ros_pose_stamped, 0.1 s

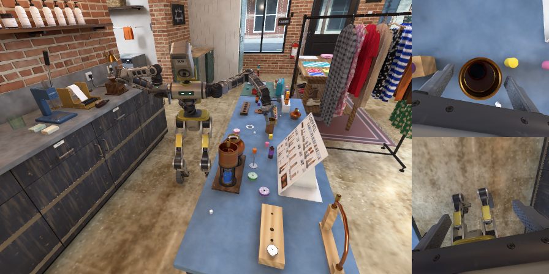R 315 -134 281, 0 0 -100, 0 -100 0, 110. L 205 617 97, 18 29 -94, 86 -51 1, 91. Base. Camera 1530 295 751, -85 -10 -51, -9 100 -4
right_pose: {position: {x: 0.3149, y: -0.1341, z: 0.2813}, orientation: {x: -1.000, y: 0.000, z: 0.000, w: 0.001}}
right_gripper: {position: 0.1100}
left_pose: {position: {x: 0.2051, y: 0.6166, z: 0.0967}, orientation: {x: -0.857, y: -0.486, z: -0.152, w: 0.083}}
left_gripper: {position: 0.0906}
base: {forward: 0.0000, left: 0.0000, turn_left: 0.000}

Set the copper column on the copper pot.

right_pose: {position: {x: 0.3149, y: -0.1341, z: 0.2812}, orientation: {x: -1.000, y: 0.001, z: 0.000, w: 0.001}}
left_gripper: {position: 0.0506}
base: {forward: 0.0002, left: 0.0000, turn_left: 0.000}
